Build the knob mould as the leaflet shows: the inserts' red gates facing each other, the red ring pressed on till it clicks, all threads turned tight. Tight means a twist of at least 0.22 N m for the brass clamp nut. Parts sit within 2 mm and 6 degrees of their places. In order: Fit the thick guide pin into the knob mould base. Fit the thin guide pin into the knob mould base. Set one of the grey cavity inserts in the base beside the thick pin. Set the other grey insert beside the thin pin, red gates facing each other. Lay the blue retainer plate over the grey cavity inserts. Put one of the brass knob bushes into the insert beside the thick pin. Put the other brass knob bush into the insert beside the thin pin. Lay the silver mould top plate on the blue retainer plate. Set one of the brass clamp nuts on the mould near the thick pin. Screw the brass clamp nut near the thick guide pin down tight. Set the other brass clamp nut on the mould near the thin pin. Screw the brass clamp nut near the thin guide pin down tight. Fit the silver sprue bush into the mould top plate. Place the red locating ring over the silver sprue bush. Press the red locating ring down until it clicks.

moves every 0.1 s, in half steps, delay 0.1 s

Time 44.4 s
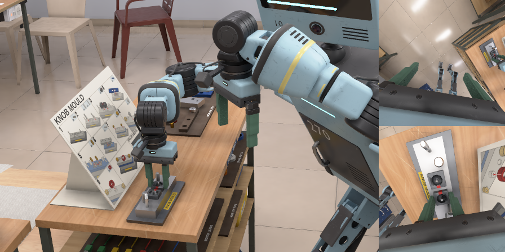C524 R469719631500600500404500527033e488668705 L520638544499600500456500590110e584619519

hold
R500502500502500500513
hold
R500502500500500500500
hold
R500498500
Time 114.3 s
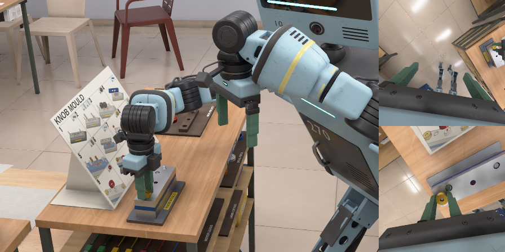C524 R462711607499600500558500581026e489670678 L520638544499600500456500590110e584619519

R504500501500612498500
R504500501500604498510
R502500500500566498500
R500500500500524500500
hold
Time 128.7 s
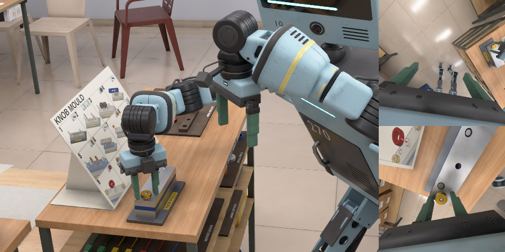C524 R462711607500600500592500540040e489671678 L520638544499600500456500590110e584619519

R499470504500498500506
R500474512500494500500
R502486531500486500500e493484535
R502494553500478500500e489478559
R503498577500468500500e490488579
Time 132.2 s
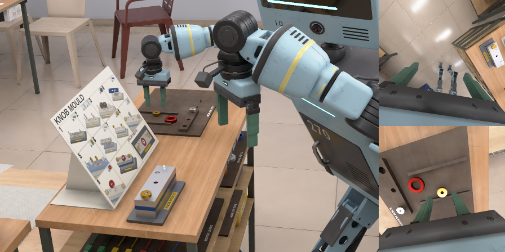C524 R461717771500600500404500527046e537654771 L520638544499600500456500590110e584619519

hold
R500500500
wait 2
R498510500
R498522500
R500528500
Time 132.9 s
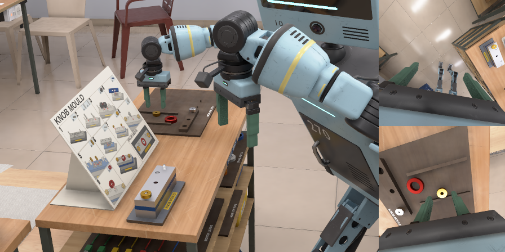C524 R460719771500600500404500527046e536655770 L520638544499600500456500590110e584619519

R500528500
R500524500
R500520500500500502460
R500512500500500502460
R500504500500500500460
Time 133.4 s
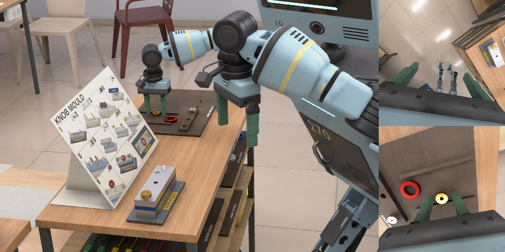C524 R460725771500600500404500527038e536655770 L520638544499600500456500590110e584619519

R500500500500500500469
R500496500
R500480500
R500460498
R501436494
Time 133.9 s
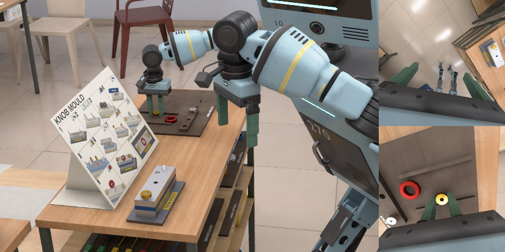C524 R460722771500600500404500527027e537654771 L520638544499600500456500590110e584619519

R502420486
R505424468500490500500
R506444448500478500500
R505466438502458500500
R506486432500440500500
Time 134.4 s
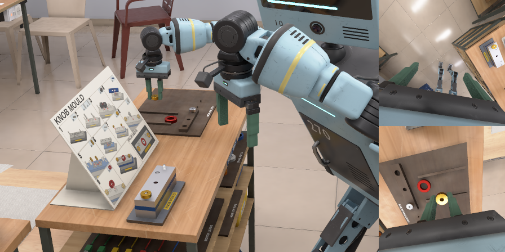C524 R461705763499600500401499516027e538653771 L520638544499600500456500590110e584619519

R510496419500432498500
R510498402500430500500
R511500397500430500500
R511500397500432500500
R511500397500432500500
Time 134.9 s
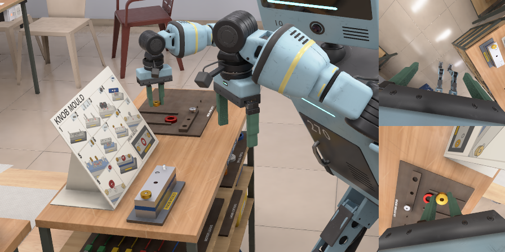C524 R464704738499600501411500454027e533655769 L520638544499600500456500590110e584619519

R512500395498430500500
R512500395498430498500
R511500397500432498500
R511500397500432500500e445518463
R512500395500432502500
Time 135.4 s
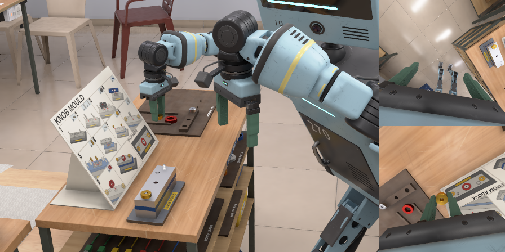C524 R466704713500600500452500413027e523659763 L520638544499600500456500590110e584619519

R509498396500432502500
R511500397500432500500
R512500395498430498500
R509500396498430500500e443514433
R509498396500432500500e446508429
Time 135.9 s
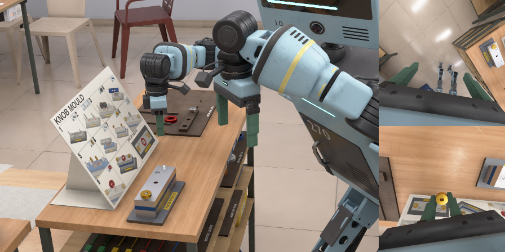C524 R469704682500600500521500402027e505665745 L520638544499600500456500590110e584619519

R511498397500432500500
R511500397500432500500
R511500399500434502500
R509500410498440502500e467500424
R507500426498450500500e476484442
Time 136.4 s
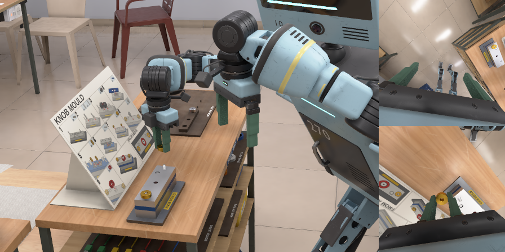C524 R472704654500600500575500433027e492667724 L520638544499600500456500590110e584619519

R505502452500468500500e486484461
R504504476500486500500
R501510492498496500500
R500508500
R500504502500500500500
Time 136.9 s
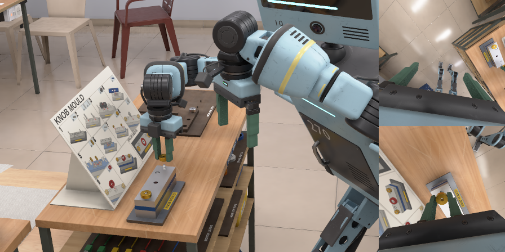C524 R473706645500600500587500450027e491666718 L520638544499600500456500590110e584619519

hold
hold
R500508500
R500514500502500500500
R500516500
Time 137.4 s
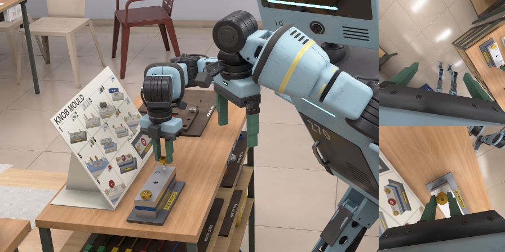C524 R473707645500600500587500450027e491666718 L520638544499600500456500590110e584619519

R500516500
R500516500
R500514500
R500508500
hold
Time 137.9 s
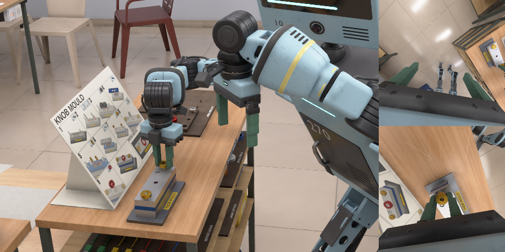C524 R473710645500600501587501450027e491668718 L521638544499600500456500590110e584619519

hold
R502506500500544500500
R502506500500590500500
R502506500500608500500e500504500
R500506500500610500500
R500506500500610500500
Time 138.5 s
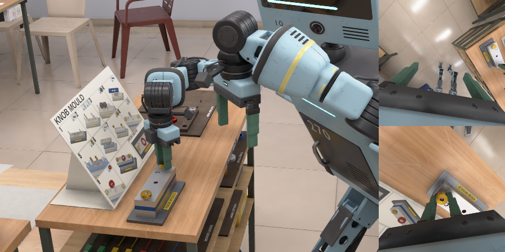C524 R473710645499600501542501409027e491669718 L520638544499600500456500590110e584619519

R500504500500610500500
R500504500500610500500e502502502
R500504500500610500500
R500504500500610500500
R500504500500610500500
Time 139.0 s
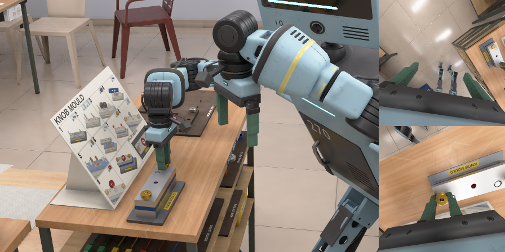C524 R473710645500600501446501416027e491670718 L520638544499600500456500590110e584619519

R500504500500610500500
R500504500500610500500e500502502
R502504500500610500500
R502504502500610500500
R502502502500610500500
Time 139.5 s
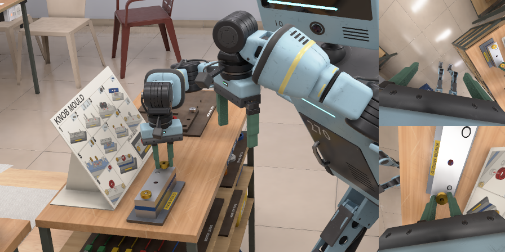C524 R473710645500600500400500501027e491671718 L520638544499600500456500590110e584619519

R502502500500612500500
R502502500502610500500
R502502500502610500500e500502498
R502502500500610500500e499488504
R502502502500610500500e499482506
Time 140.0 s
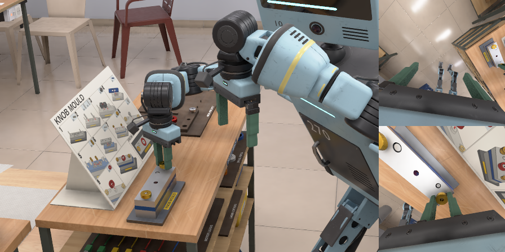C524 R473711645500600500449500586027e491672718 L520638544499600500456500590110e584619519

R502502500502610500500
R502502500502610500500
R502502500500608500500
R502502500500608500500e500502500
R502502500500610500500
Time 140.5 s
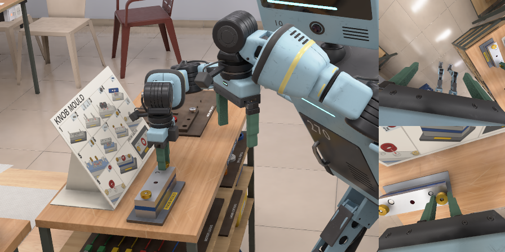C524 R473711645500600500545500589027e491672718 L520638544499600500456500590110e584619519

R502500500500610500500
R502500500500608500500
R502500500500600500510e500502498
R502500500500564500509
R500500500500524500500
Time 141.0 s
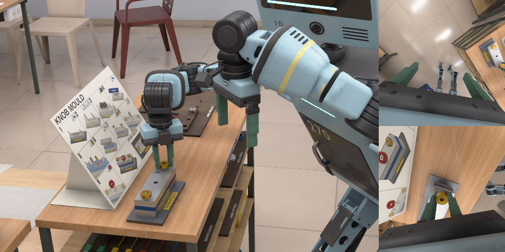C524 R473711645500600501599500515036e491673717 L520638544499600500456500590110e584619519

hold
R500500500500492500500
R500500500500456500500
R500500500500416500500
R500500500500396500500
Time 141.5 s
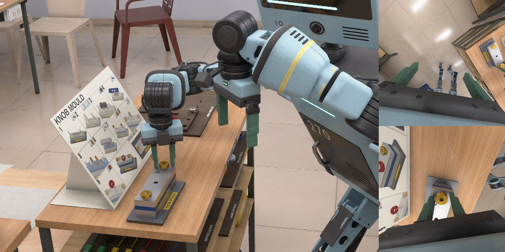C524 R473711645500600501595500531036e491673717 L520638544499600500456500590110e584619519

R500500500500394500500e499490504
R500500500500394500500
R500500500500394498500
R500500500500394498500
R500500500500392500500
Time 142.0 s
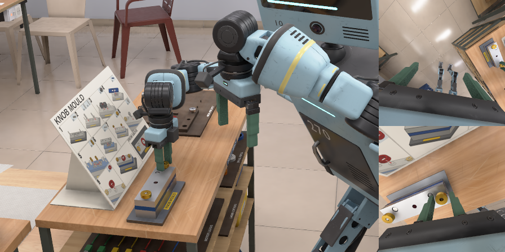C524 R473711645500600501526499597036e491671718 L520638544499600500456500590110e584619519

R500500500500392500500e499490504
R500500500500394500500
R500500500500394500500
R500500500500394500500
R500500500500394500500
